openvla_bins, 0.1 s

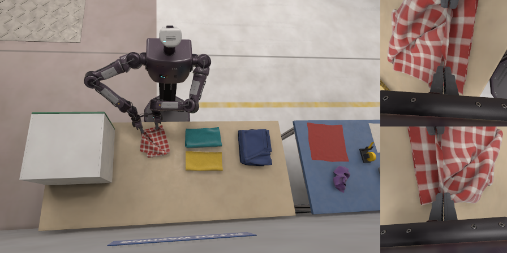R -383 40 1875, 21 71 67, 30 60 -74, 2. L -271 11 1898, -9 79 61, -30 -60 74, 2. Base. Camera 2686, 10 -33 -94

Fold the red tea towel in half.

128 127 127 128 128 128 1 128 127 127 128 128 128 0 128 128 128
